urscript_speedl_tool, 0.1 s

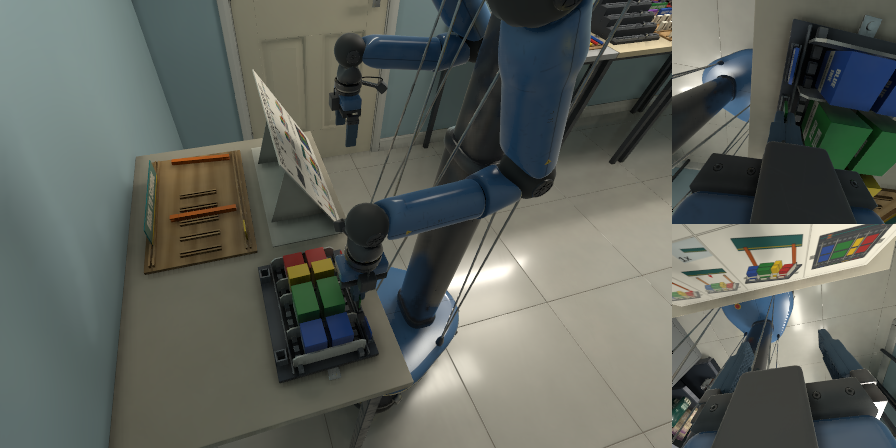R 44 609 873, 0 100 0, -26 0 97, 94. L 66 697 410, 0 100 0, -96 0 -28, 3. Base. Camera 762, 2 76 66, 100 -3 0

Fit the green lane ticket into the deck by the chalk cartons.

speedl(in_tool([0.000, 0.000, 0.000, 0.00, 0.00, 0.00]), a=5) # right
rq_move(1) # right
speedl(in_tool([0.000, -0.009, 0.030, 0.00, 0.00, 0.00]), a=5) # left
rq_move(254) # left
set_base([0.000, 0.000, 0.00])
